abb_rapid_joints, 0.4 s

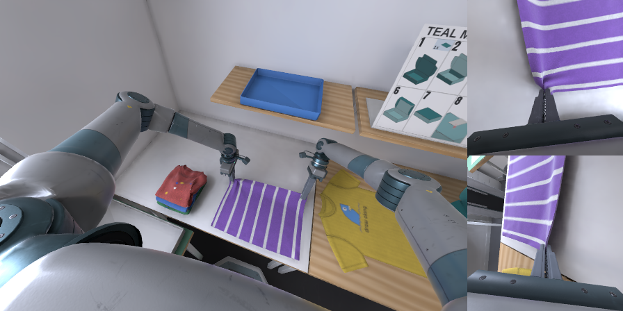R joints 63 17 -97 43 103 -90 -63, 566 -191 820, -58 9 -81, 81 -2 -58, 3. L joints 73 32 -116 93 73 -54 -22, 554 171 821, -1 -7 -100, -100 2 1, 3. Torso joints 880. Base. Head 18 52. Camera 129 24 1598, 58 19 -79, 31 -95 0
T_ROB_R: MoveAbsJ [62.7,16.8,-96.7,43.2,102.9,-90.5,-62.6], vmax, fine, tool0;
T_ROB_R: g_MoveTo 2.9;
T_ROB_L: MoveAbsJ [73.1,31.8,-115.6,93.1,73.2,-53.8,-22.4], vmax, fine, tool0;
T_ROB_L: g_MoveTo 3.3;
Set_torso [880.2];
Set_base [0.0,0.0,0.0];
Set_head [18.1,52.1];

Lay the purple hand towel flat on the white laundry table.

T_ROB_R: MoveAbsJ [61.2,9.5,-96.7,26.4,103.0,-93.9,-71.6], vmax, fine, tool0;
T_ROB_R: g_MoveTo 1.1;
T_ROB_L: MoveAbsJ [71.7,30.8,-116.1,90.4,71.9,-52.0,-22.7], vmax, fine, tool0;
T_ROB_L: g_MoveTo 0.0;
Set_base [0.0,0.1,0.0];
